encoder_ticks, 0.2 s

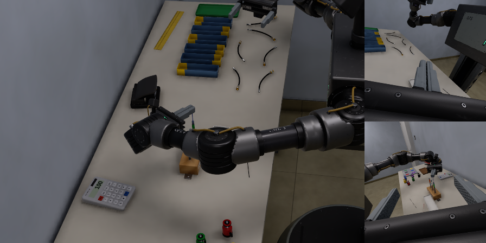R joints 46 61 -6 140 -44 14 -76, 413 -182 325, 33 94 -7, 95 -33 3, 110. L joints 93 31 -102 63 -40 93 -139, 552 140 184, -57 -82 -9, -82 57 0, 1. Torso joints 648. Camera 172 1575 1396, 21 -73 -65, -97 -21 -8
2566,2745,1974,3640,1545,2212,1180,110,3101,2396,883,2766,1590,3103,463,1,648

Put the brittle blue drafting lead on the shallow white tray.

2567,2746,1974,3639,1545,2212,1180,110,3137,2400,913,2770,1542,3110,472,0,648
